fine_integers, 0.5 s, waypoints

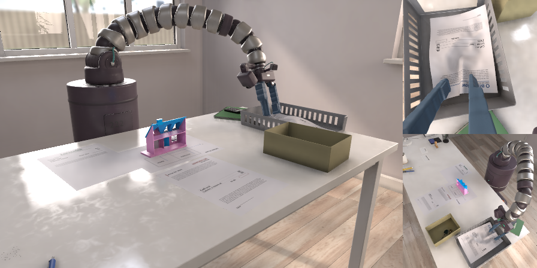R 496 517 48, 38 -8 -92, 0 -100 9, 55. Camera 1323 -534 381, -73 61 -31, 64 77 0
49643,51740,4767,29978,228,5953,5529

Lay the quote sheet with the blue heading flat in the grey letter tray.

49709,51605,1749,29996,245,6012,5529
